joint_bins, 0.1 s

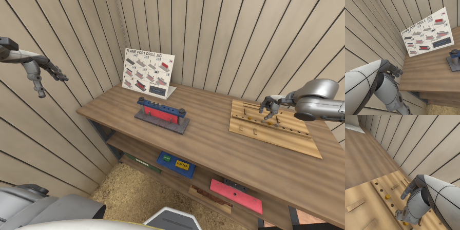R joints 90 80 -105 111 62 -37 58, 683 -349 86, -1 0 -100, 98 18 -1, 18, tips 15 27 134, 17 75 135, 7 47 80, -11 43 71. L joints -10 81 49 129 79 -102 45, 415 561 284, 0 0 -100, -94 -35 0, 104, tips 9 10 133, 25 -112 135, 6 -113 135, -11 -113 131. Torso joints 658. Base. Camera 134 20 511, 70 17 -69, 24 -97 0

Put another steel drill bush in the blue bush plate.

124 128 128 125 126 131 127 44 128 128 128 128 128 128 128 128 128 128 128 128 128 128 128 128 128 128 128 255 128 128 128 128 128 128 128 128 128 128 128 128 128 128 128 128
